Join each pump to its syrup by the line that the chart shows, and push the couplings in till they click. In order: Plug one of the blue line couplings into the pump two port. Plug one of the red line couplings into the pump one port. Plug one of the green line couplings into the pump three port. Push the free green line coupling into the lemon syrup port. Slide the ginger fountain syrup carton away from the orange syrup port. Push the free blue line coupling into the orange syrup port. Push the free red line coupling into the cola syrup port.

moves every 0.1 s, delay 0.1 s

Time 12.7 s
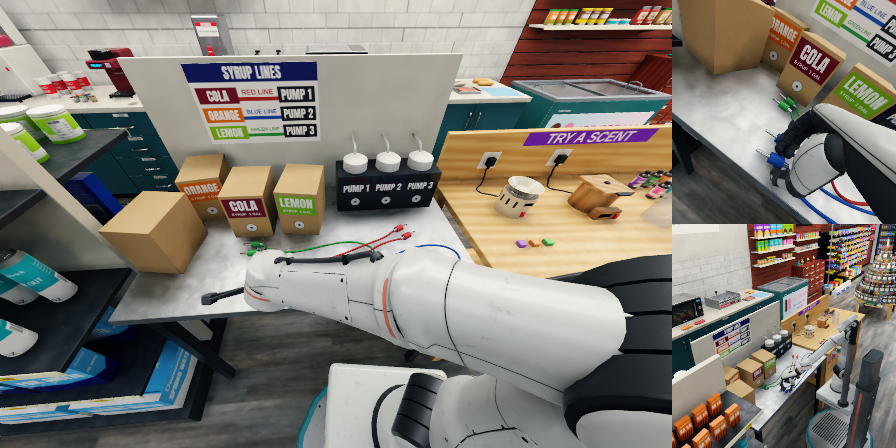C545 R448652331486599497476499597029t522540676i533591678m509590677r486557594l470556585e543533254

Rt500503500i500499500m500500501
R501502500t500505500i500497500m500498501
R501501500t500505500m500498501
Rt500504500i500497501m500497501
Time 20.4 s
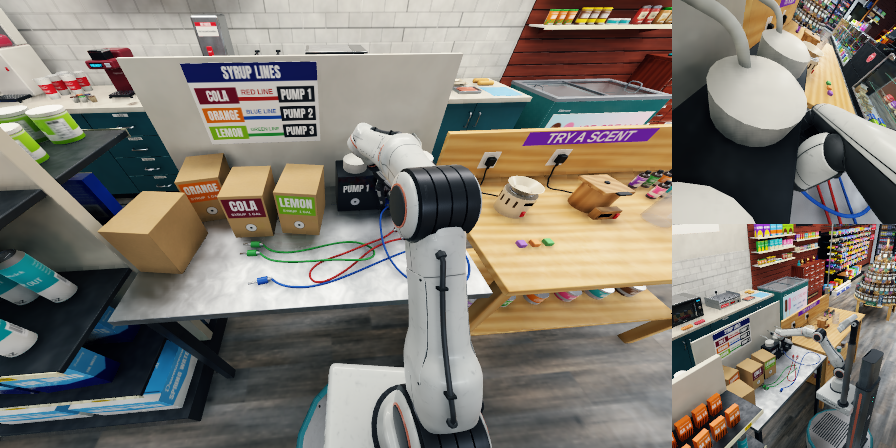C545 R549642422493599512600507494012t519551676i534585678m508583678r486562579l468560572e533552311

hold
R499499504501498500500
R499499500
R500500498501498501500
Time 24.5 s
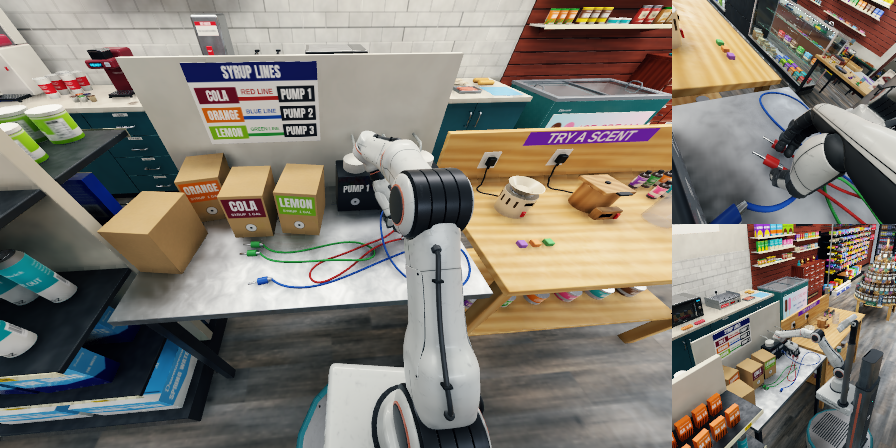C545 R555648395512599507556499417032t521540676i534593678m509593678r486557593l470555585e534556315

R502512498
R501505498
hold
hold
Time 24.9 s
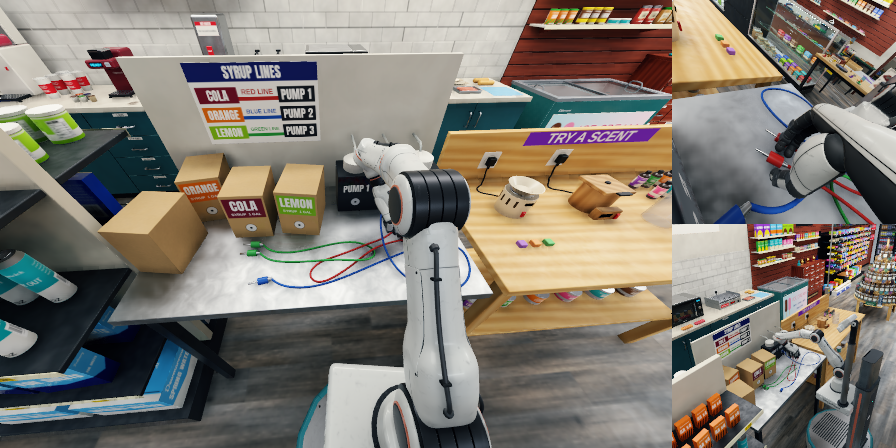C545 R556652394513599507556499417031t521540676i534593678m509592678r486557593l470555585e534557317

hold
R501502499t500505500i500496500m500496500
R501503499
R501502500i500496500m500496500
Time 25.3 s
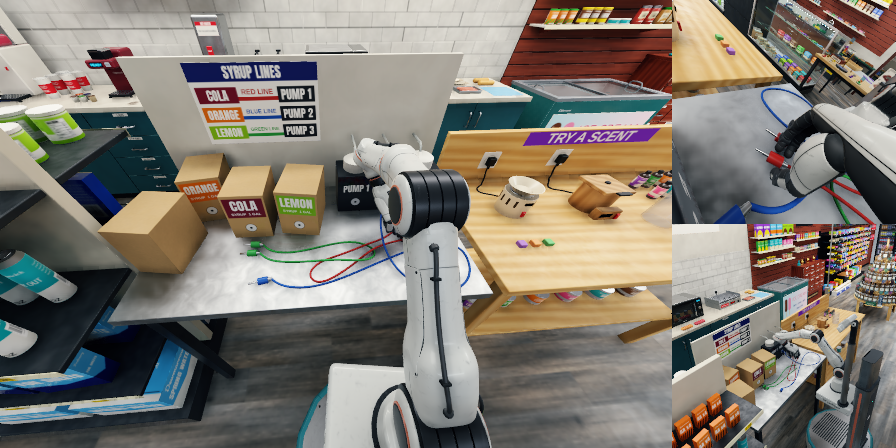C545 R556652394513599507556498417026t522543677i534590678m509590677r486557593l470555585e534557317

R501501500t500504500i500496500m500496500
Rt500504500i500496500m500497501
R501499499t500504500i500496500m500497501
Rt500499500i500501500m500497501
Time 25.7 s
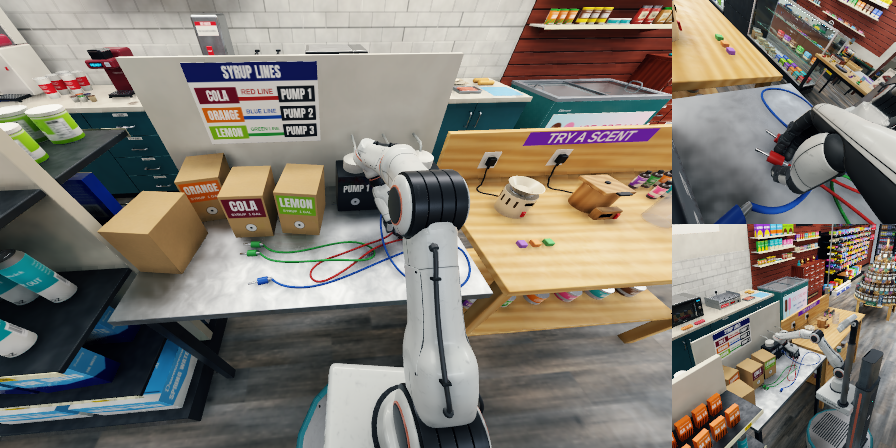C545 R556652394513599506556498417018t521546677i534587678m509584677r486557593l470555585e534558317

R500499499m500496501
Rm500496501
R500499500m500495500
Rt500506499i499498500m500498499
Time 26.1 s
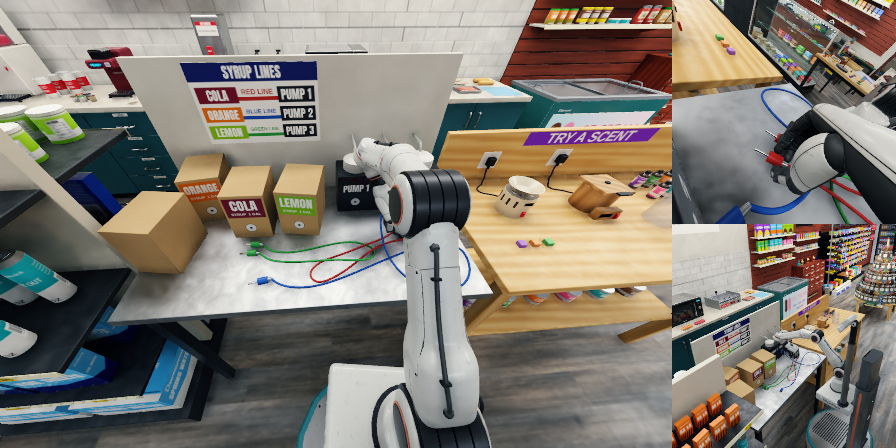C545 R556652394513599507556499417018t521545677i534588678m509581679r486557593l470555585e534557316

Rt501516496i499493498m500494496r500500497l500501497
Rt502525492i498489496m499490494r500500496l501501496
Rt501519494i499492497m499491495r500500496
R500497498i499492498m499491497r500500496l501501496
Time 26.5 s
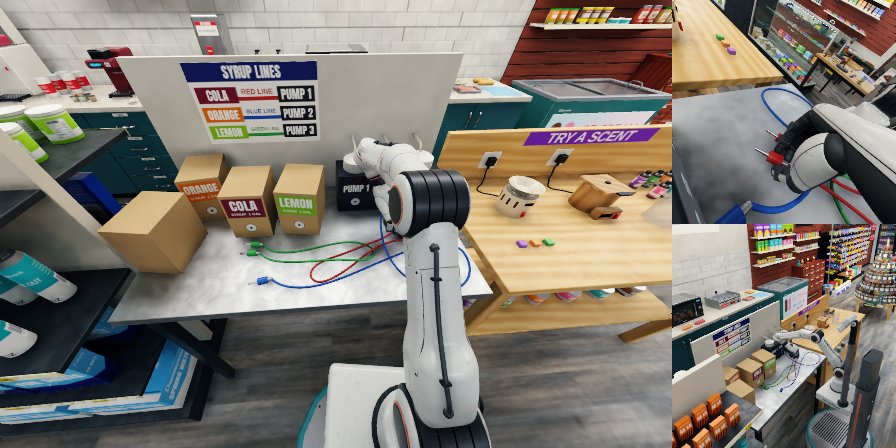C545 R556652395513599507556499417013t521548676i533586677m509580677r486557590l470556581e534557317

R500489498r500500496
R498480498501498500500t502519494m500491496r500501496l501501497
R492472497501493501500t502520494i499491497m500490495r500501496l500501497
R486469494501487501500t502521493i498490497r500501496l500501497
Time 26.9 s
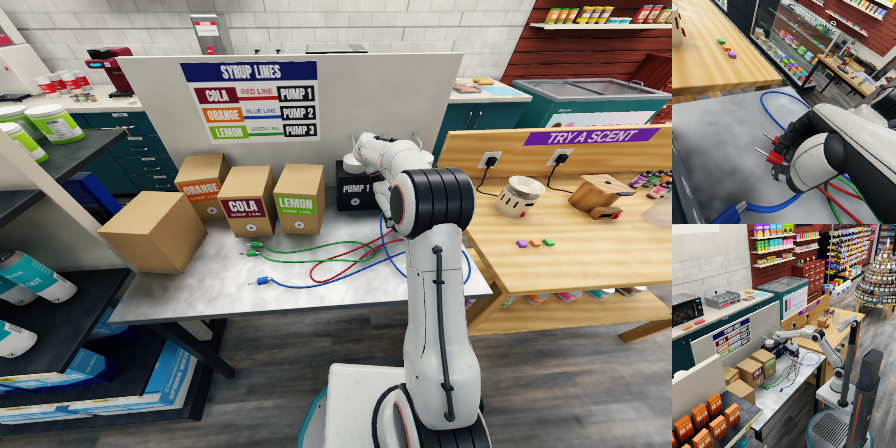C545 R555646394512599508558500419013t522548676i534585678m509580678r486558585l470557577e534555314

R480475492502481502500t502524493i498489497m499489495r499501496l500501497
R476483491503478502500t502526491i498488496m499488494l500501497
R475489491502476503500t502527491m499487494r499502498
R475493491502476503500i498487496r500502498
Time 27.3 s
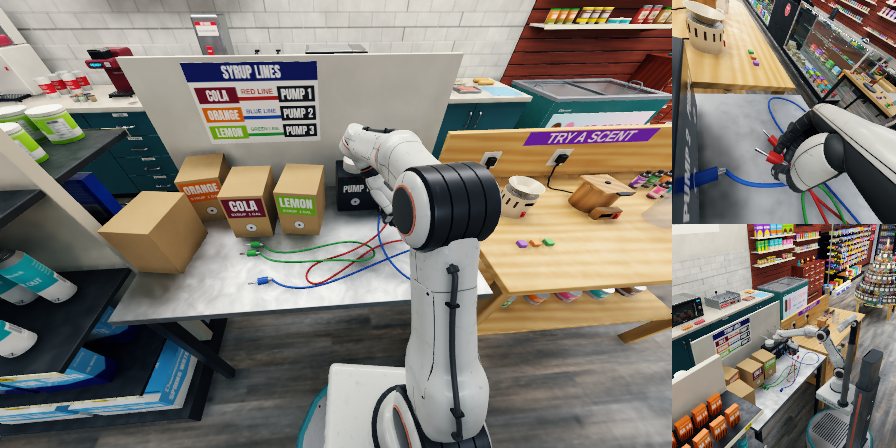C545 R545636392506599514580504440013t522548677i534585678m509580678r486559581l469559573e531546302

R475497492502477503500l500501499
R475500492501477504500
R476503494501477504500
R475506495501477505500
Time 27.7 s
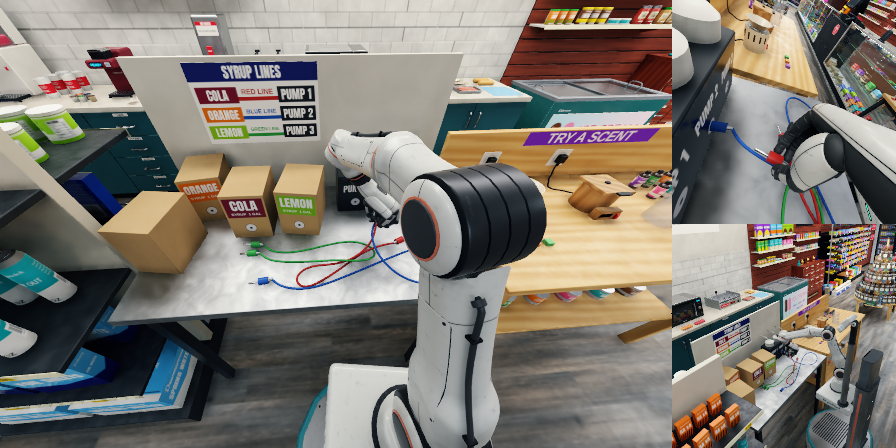C545 R533636389495599516596509472013t521548677i534585678m509580678r486560580l469560572e530540289

R477510499500478505500
R480512505500481504500
R486510512501487503500
R491506517501493502500
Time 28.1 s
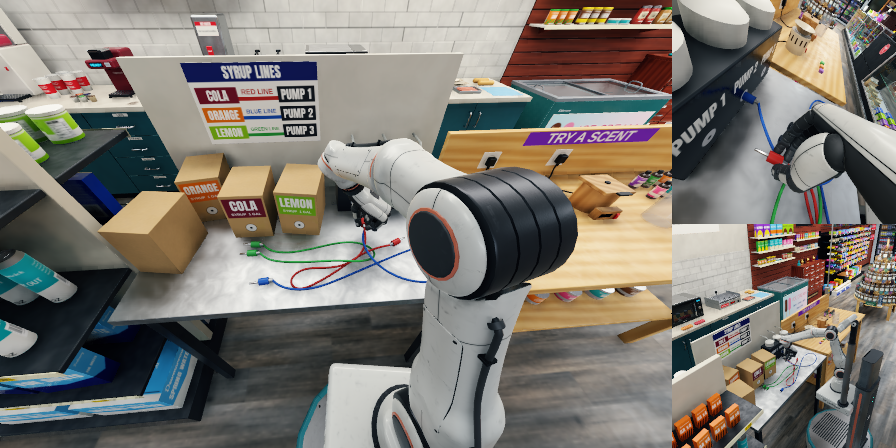C545 R523641390485598513599515503013t521548677i534585678m509580678r486560580l469560572e531538283

R496502512500497502500
hold
hold
R501499499501500500500
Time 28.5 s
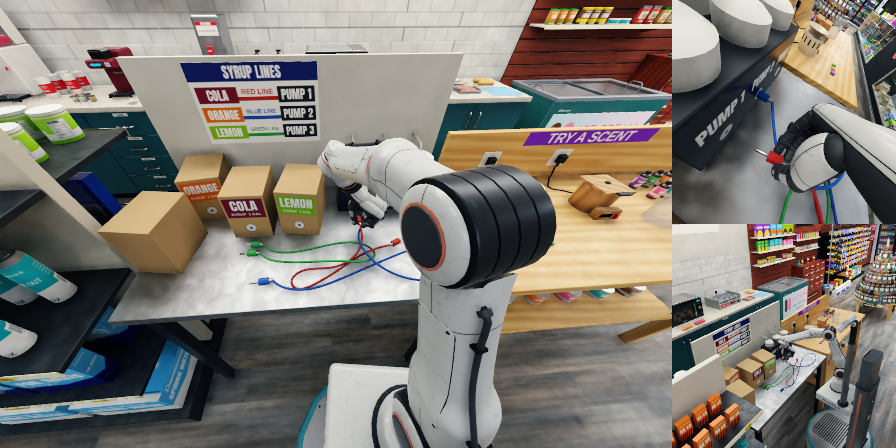C545 R521643394482598512598517507013t521548677i534585678m509580678r486560580l469560572e530539286

hold
hold
R500499507503501501500
R500499516506501501500
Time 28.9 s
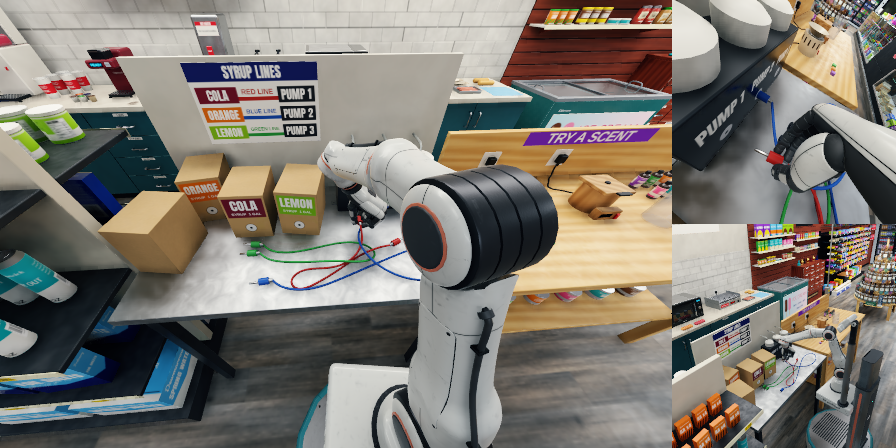C545 R521643395482598513598517507013t521548677i534585678m509580678r486560580l469560572e530539286

R500500522507501500500
R499500524507501500500
R499500520
R499499516
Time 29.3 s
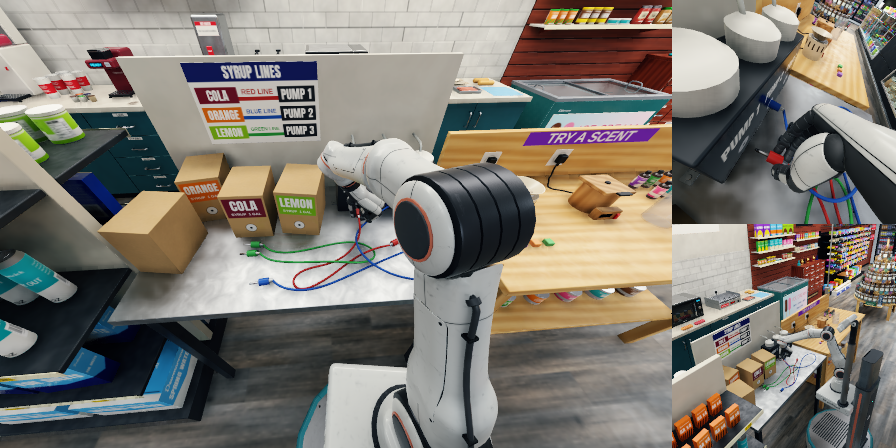C545 R520643405482596522598517508013t521548677i534585678m509580678r486560580l469560572e529540290

R500499510
R500499506
R500498504
R501498504
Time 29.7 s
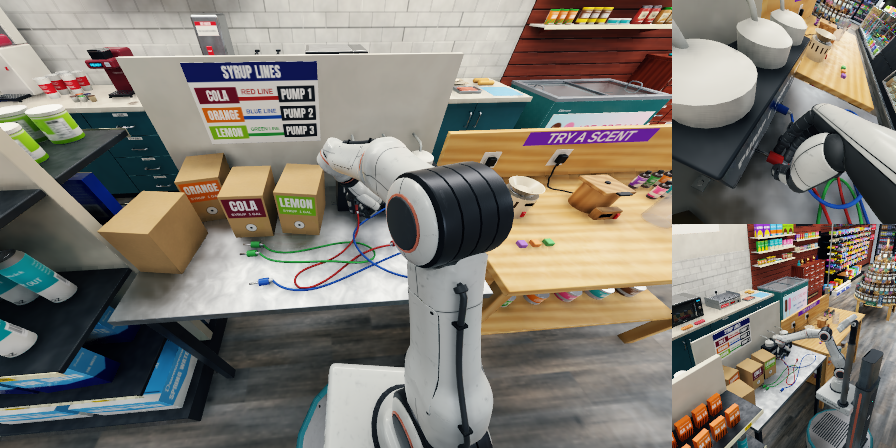C545 R520643410482596522598517507013t521548677i534585678m509580678r486560580l469560572e528542294

R501497504
R500497504
R499497504
R500498504
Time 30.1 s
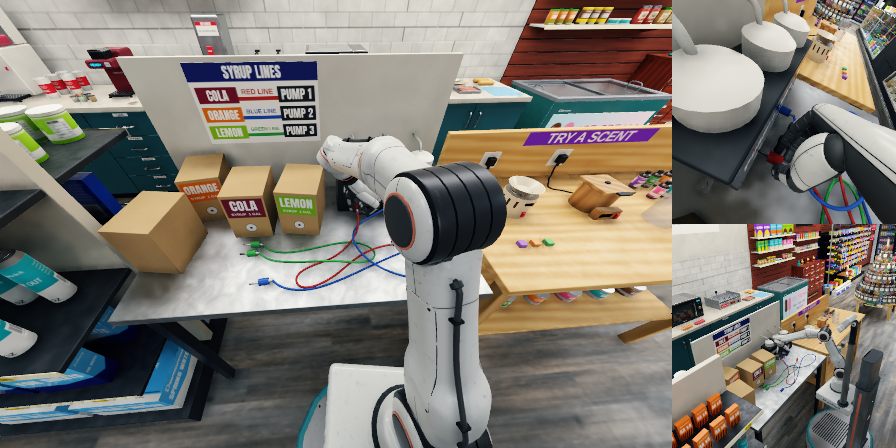C545 R520642412482596522598517508013t521548677i534585678m509579678r486560580l469560572e527543296

R501499504
R501499505
hold
R500499502
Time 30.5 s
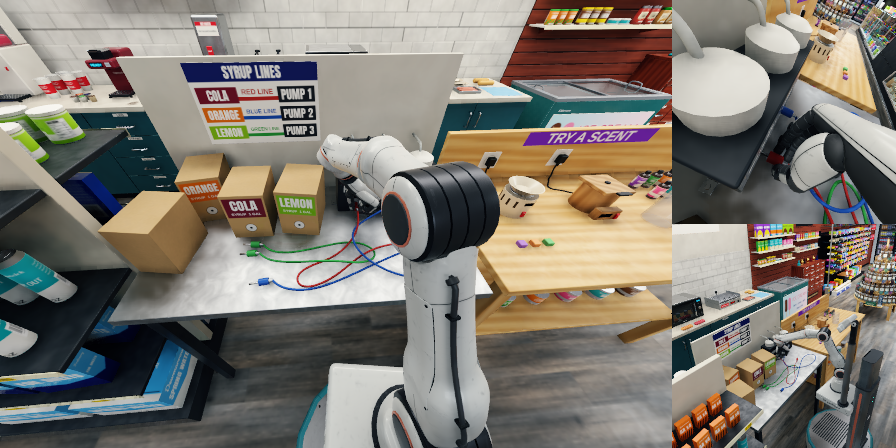C545 R520642414482596522598517507013t521548677i533585678m509579678r486560580l469560572e527544297

hold
hold
hold
hold
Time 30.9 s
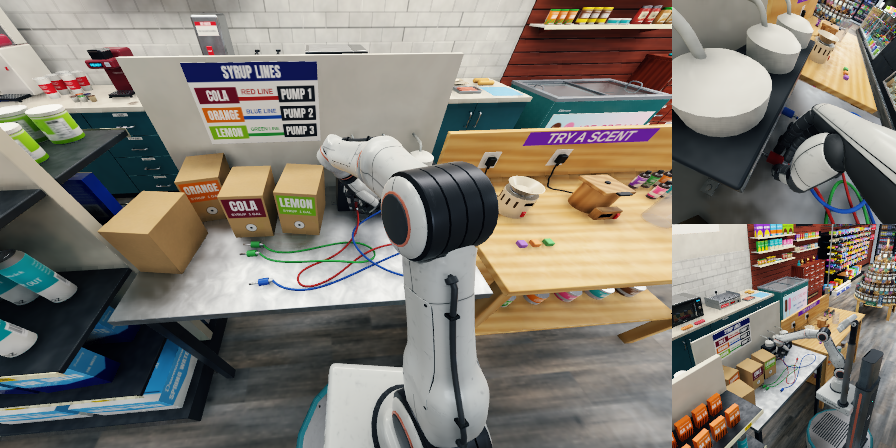C545 R519643414482596522598517507013t521548677i533585678m509579678r486560580l469560572e527544297

R500499503
R499499506501501500500
R498498506
R498497507501501501500
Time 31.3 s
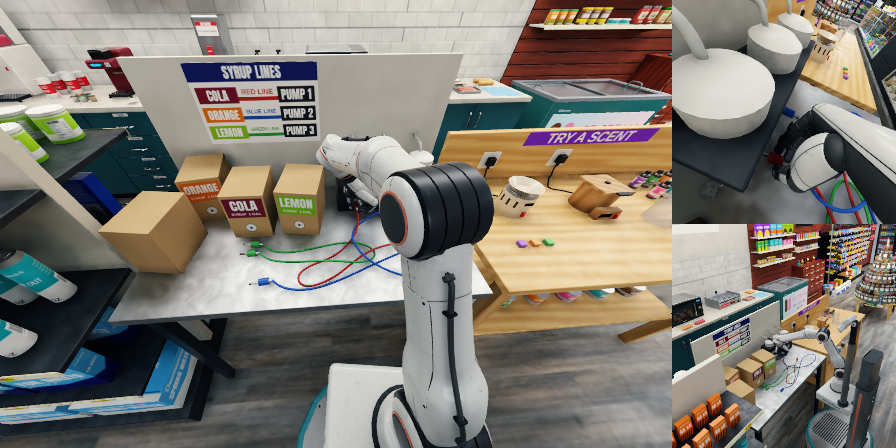C545 R519643415483596523598516506013t520548677i533585678m509579678r486560580l469560572e527545299

R498499509
R499499510
R499498511
R499498509501499500500
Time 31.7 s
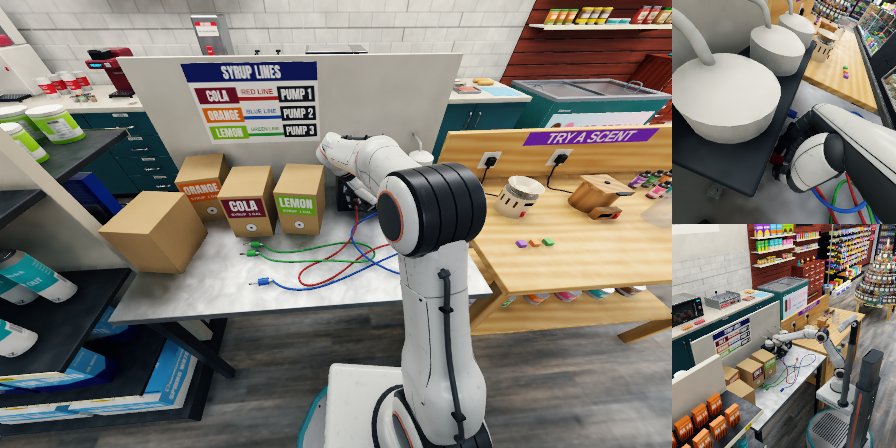C545 R519643417482596523598517505013t520548677i533585678m508580678r486560580l469560572e526546301

R499498508
R499498508
hold
hold
R499499504
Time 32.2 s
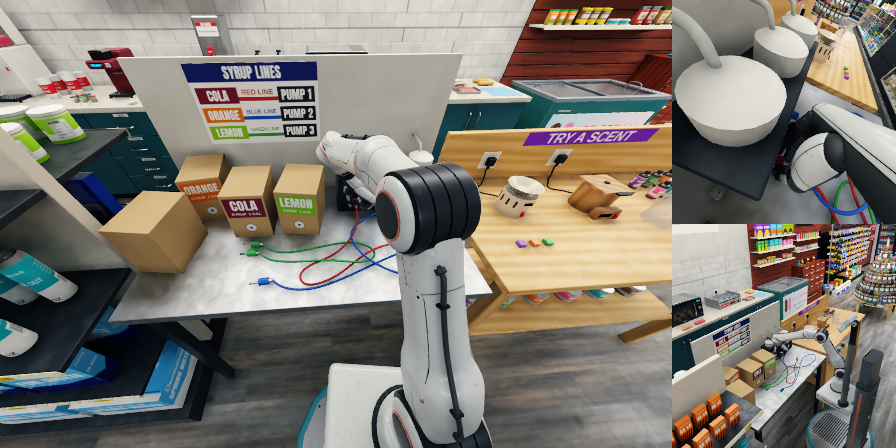C545 R519643418482596522598517505013t519548676i533585678m508580678r486560580l469560572e526547302

R500499501502498500500
R501499499
R501500498501498500500
R501500498
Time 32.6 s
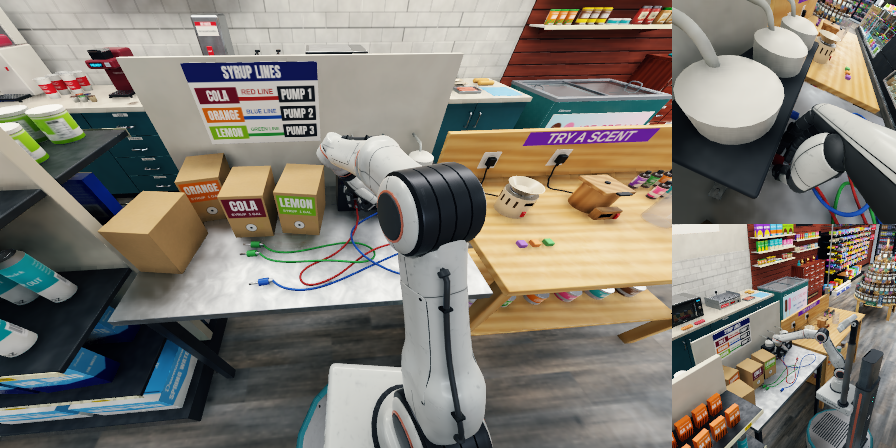C545 R519643418482596523598517507013t520548677i533585678m508579678r486560580l469560572e526546300

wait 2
R501499499t503525492i498489496m499489495r500501501l501499501
R501497498t502512496i499496498m500498497r500499502l502497504
R502489491t501497499i500505499m500509499r500498507l501498506
R502479482500498500500t501492500i500507500m501513500r500497512l501498507
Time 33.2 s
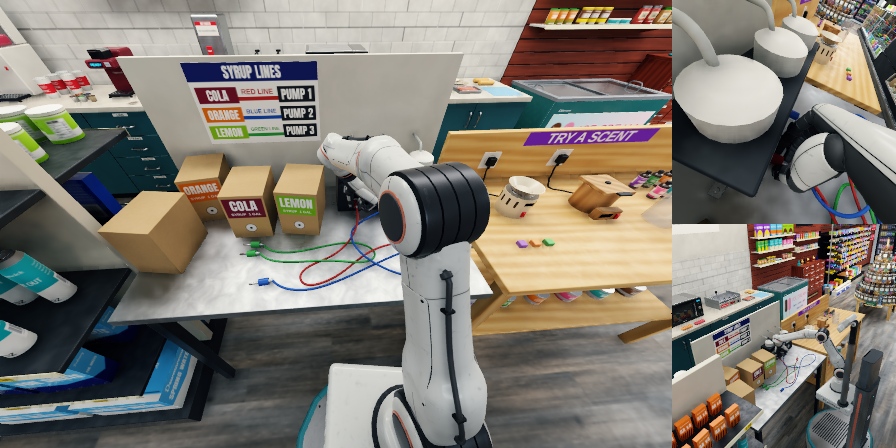C545 R519643417482596523598517508013t521548677i534585678m508580678r486560581l469558574e527546299

R495471470500493499500t499490501i500508501m500512501l500499505
R484472463499488497500t500494501i500504501m500506501r500499506
R472480460499483496500m500501500l500500502
R463488458500480496500l500500502
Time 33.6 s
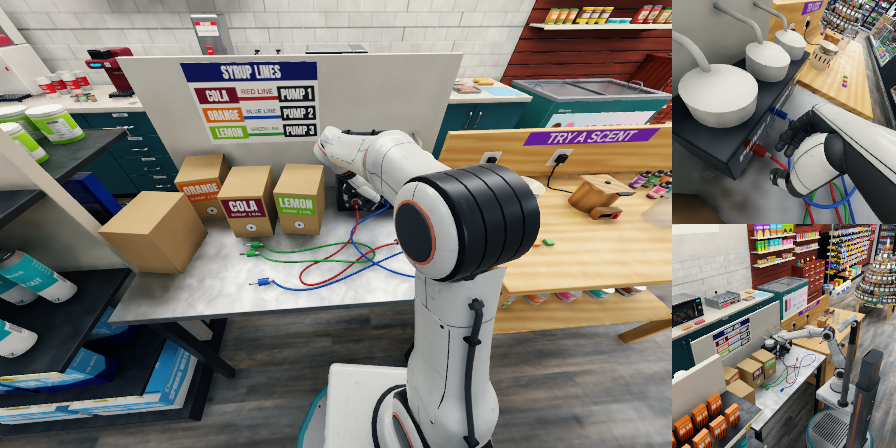C545 R516632406481596522597515518032t521540677i533593678m509593678r486557593l469556581e529539286

R459494457501478496500l500500502
R458495457501477497500l501500502
R457497457500476497500
R457497459500476497500l501499501
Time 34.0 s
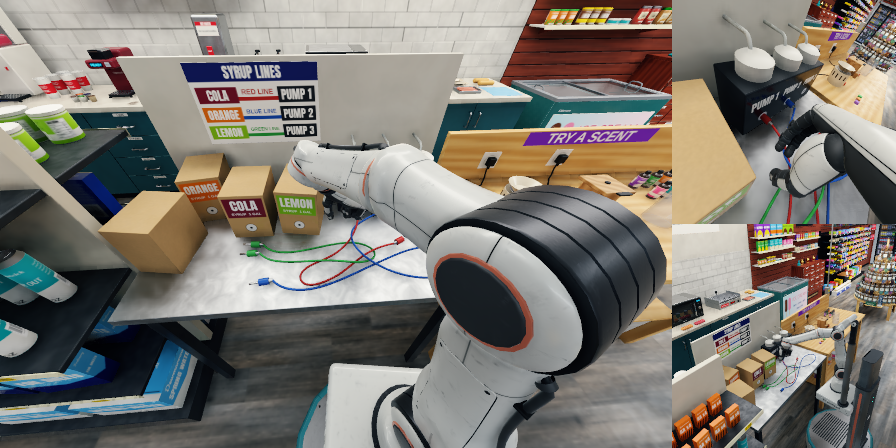C545 R498629387481597517587508549032t522540677i533593678m509593678r486557593l469556583e532534269

R455497463501476498500l500499501
R451497467501474498500
R447498476499472498500
R444498486499470498500
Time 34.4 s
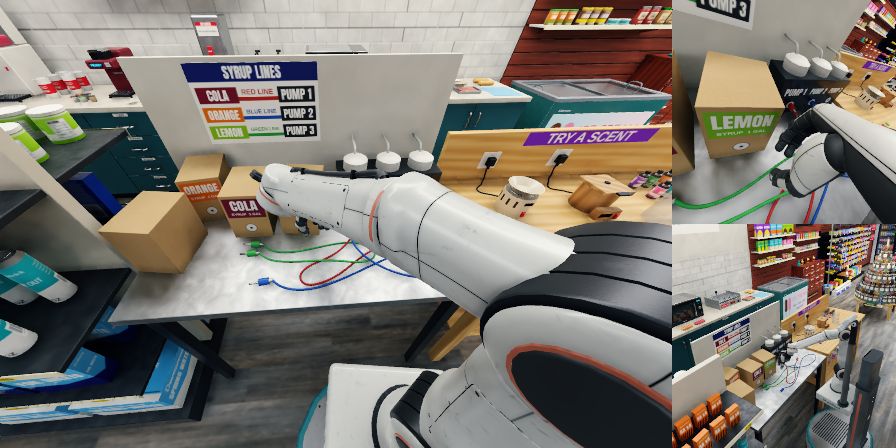C545 R478628371482598513563502578032t522540677i533593678m509593678r486557593l470555584e537533259

R443498492499469498500
R443499495499470498500
R446504498500472498500
R450511499500474498500
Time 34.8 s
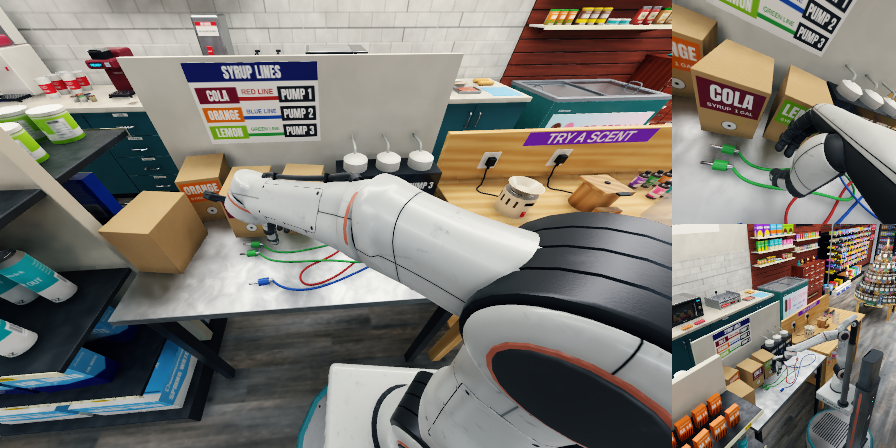C545 R453628365484599503522501597032t522540677i533593678m509593678r486557593l470555585e533533262

R467519500500482500500
R483524500500490501500
R495515500
R499504500
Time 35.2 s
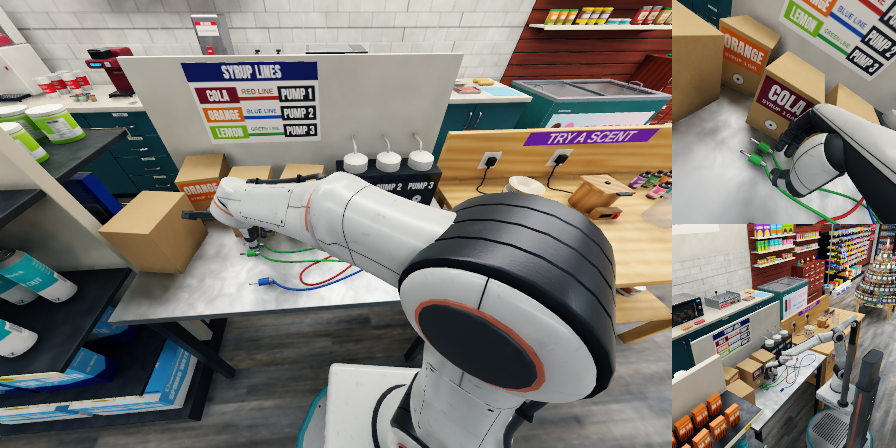C545 R438636364488599498494501600032t522540677i533593678m509593678r486557593l470555585e525535269

R501499500501500502500
hold
R501500500
R500501501
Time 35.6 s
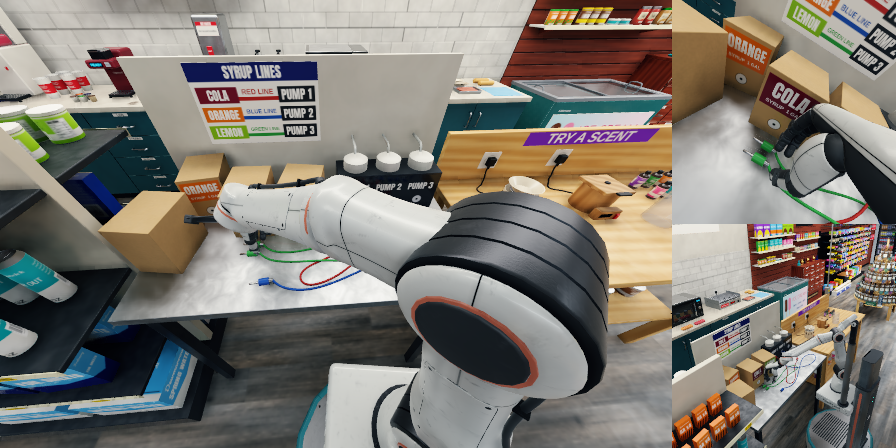C545 R437637364486599499493500600032t522540677i533593678m509593678r486557593l470555585e525535269

R493509502
R487518503500501500500
R486525503
R489527503
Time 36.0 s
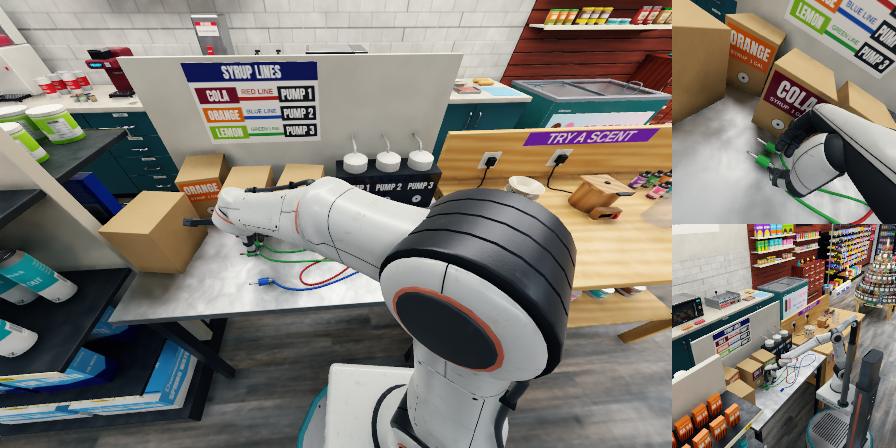C545 R434641365487599499494500600032t522540677i533593678m509593678r486557593l470555585e522536271

R494524503
R499518503
R501509501
hold
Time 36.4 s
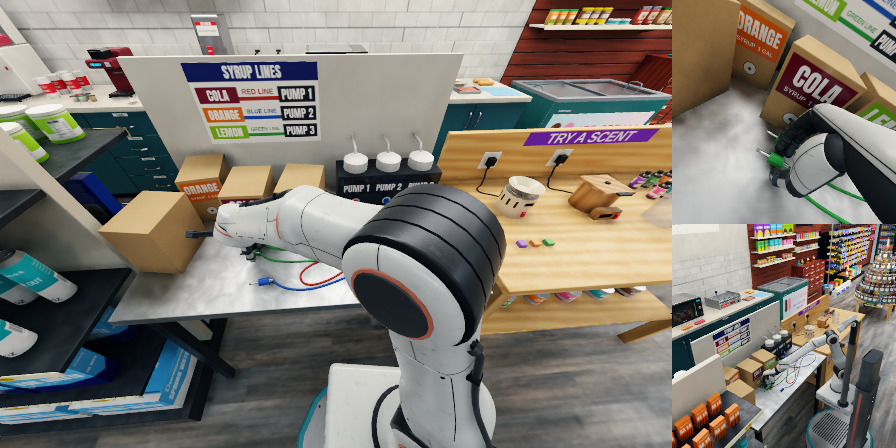C545 R430652367487599499494500600032t522540677i533593678m509592678r486557593l470555585e516539276

hold
hold
R501502500t500506500i500494500m500497501
R501503500499500500500
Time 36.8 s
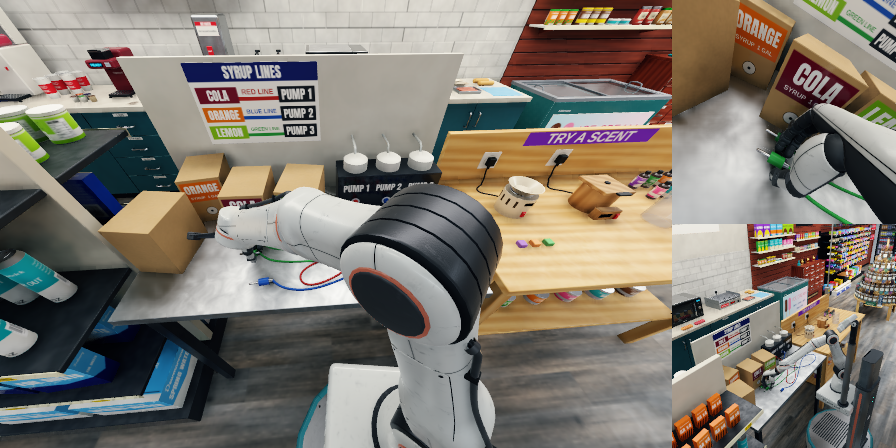C545 R430652367486599500495500600031t522540677i533593678m509592677r486557593l470555585e516539276

R501502499t500505500i500494500m500496501
Rt500505500i500494500m500496501
R501501498t500500499i500499499m500495500
Rm500495500
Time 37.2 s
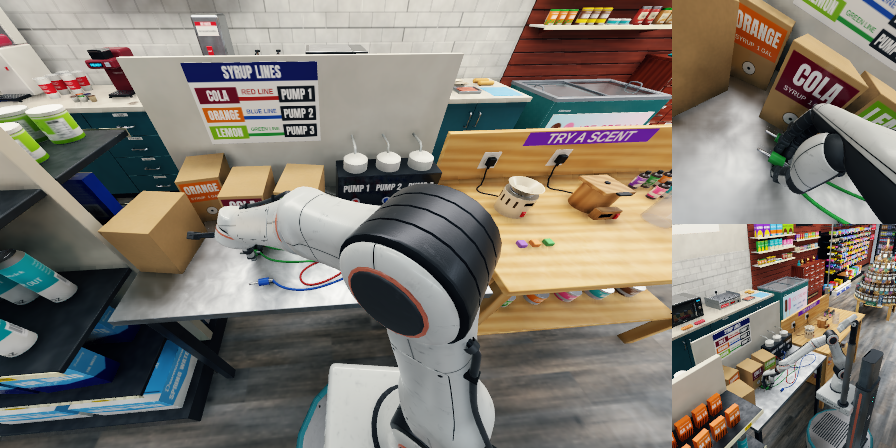C545 R430652367486599500495499600020t522546677i534586679m509587678r486557593l470555585e516539276

Ri500500499m500495500
R501500499t500501500m500501500
Rt501511497i499495499m500497498r500501498l501501498
R502500499t501521494i498491497m500493496r500500496l501501496
